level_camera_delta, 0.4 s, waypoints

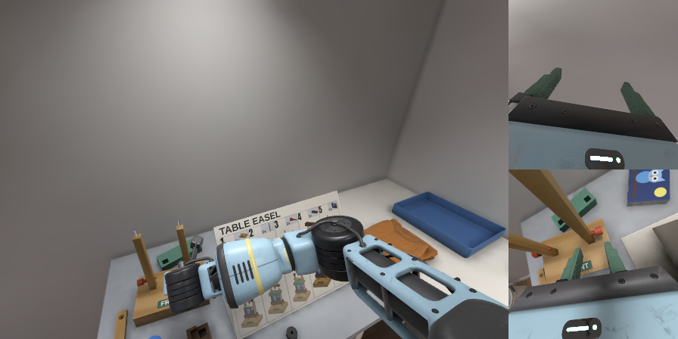R -176 544 399, -21 73 65, 97 8 22, 41. L -553 -121 388, -26 2 97, -91 33 -25, 110. Base. Camera 655, 0 46 89, 100 0 0

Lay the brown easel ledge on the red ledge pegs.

R518454469472545527477 L500500500 B500500500
